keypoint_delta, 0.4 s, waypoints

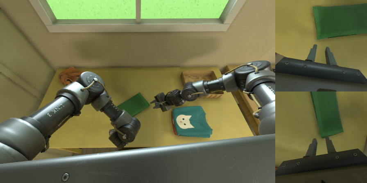R 109 733 359, -50 84 21, -50 -47 73, 29. L -105 740 198, -11 90 42, 97 0 26, 29. Base. Head -6 57. Camera 1604, 0 84 54, 100 0 0

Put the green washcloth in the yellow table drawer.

R500498500498498503502502497 L499499499494499500503499502 B500500500 E501500
